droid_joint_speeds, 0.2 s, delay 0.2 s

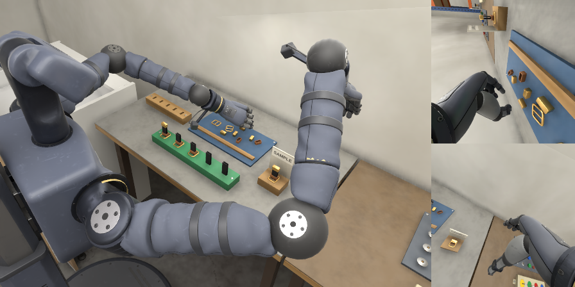R joints 118 54 -83 86 -95 90 -149, 579 -320 333, 0 0 -100, 100 0 0, 96, tips 15 -12 123, 21 106 124, 4 106 125, -13 107 122, -28 104 102. L joints 94 28 -108 89 45 -25 -5, 689 26 58, 76 9 -64, -12 99 0, 17, tips 15 -25 124, 15 -70 125, 7 -43 74, -10 -40 66, -22 -39 60. Torso joints 562. Base. Camera -53 -613 802, 51 55 -66, 75 -66 3

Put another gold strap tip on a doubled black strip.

[0.00, 0.00, 0.00, -0.01, 0.00, 0.00, -0.01, 0.00, 0.000, 0.000, 0.000, 0.000, 0.000, 0.000, 0.000, 0.000, 0.000, 0.000, 0.000, 0.000, 0.000, 0.000, 0.000, 0.00, -0.01, 0.00, -0.01, 0.01, 0.01, 0.00, 0.82, 0.000, 0.000, 0.000, 0.000, 0.000, 0.000, 0.000, 0.000, 0.000, 0.000, 0.000, 0.000, 0.000, 0.000, 0.000, 0.000, -0.017, 0.000, -0.12]
